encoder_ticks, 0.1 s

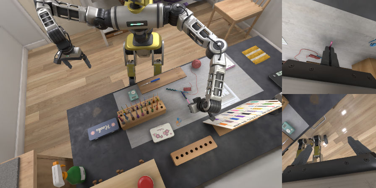R joints -7 112 19 123 -66 87 -143, 323 -336 254, 0 0 -100, 0 -100 0, 110. L joints 79 42 -100 54 111 -94 36, 460 328 28, -43 -21 -88, 45 -89 0, 3. Torso joints 351. Base. Camera 822 113 835, -47 -12 -87, -6 99 -10
1969,3320,2262,3448,1299,3041,425,110,2942,2531,911,2663,3308,983,2461,3,351,0,0,2048

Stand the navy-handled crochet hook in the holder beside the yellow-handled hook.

1971,3319,2261,3449,1298,3042,426,110,3000,2596,929,2811,3283,988,2541,0,351,0,0,2048
